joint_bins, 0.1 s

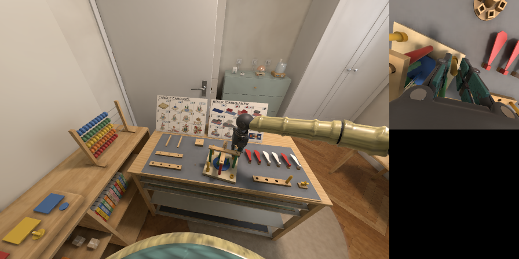R joints 100 34 70 103 94 74 -119, 733 -66 97, 2 1 -100, 12 -99 -1, 22. Torso joints 588. Base. Camera 134 24 700, 76 22 -61, 28 -96 0

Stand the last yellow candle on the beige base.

129 128 128 128 129 129 128 49 128 128 128 128
